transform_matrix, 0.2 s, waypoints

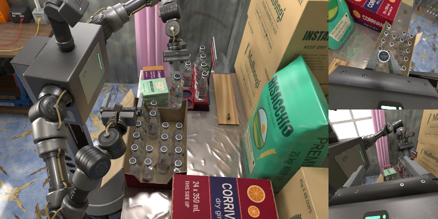R 328 -159 552, -11 99 -7, 99 12 11, 110. L 481 105 428, 22 -66 -72, -95 -32 0, 29. Base. Camera 585 -768 1279, -11 62 -78, 98 20 1
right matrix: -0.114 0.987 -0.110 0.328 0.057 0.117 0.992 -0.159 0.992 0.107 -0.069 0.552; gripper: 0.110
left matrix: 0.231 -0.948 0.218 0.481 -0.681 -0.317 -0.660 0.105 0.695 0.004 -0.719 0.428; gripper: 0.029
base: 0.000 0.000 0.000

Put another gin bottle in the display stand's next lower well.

right matrix: -0.115 0.987 -0.110 0.328 0.057 0.117 0.992 -0.159 0.992 0.108 -0.070 0.552
left matrix: 0.356 -0.870 0.340 0.495 -0.624 -0.492 -0.606 0.160 0.695 0.004 -0.719 0.429; gripper: 0.000
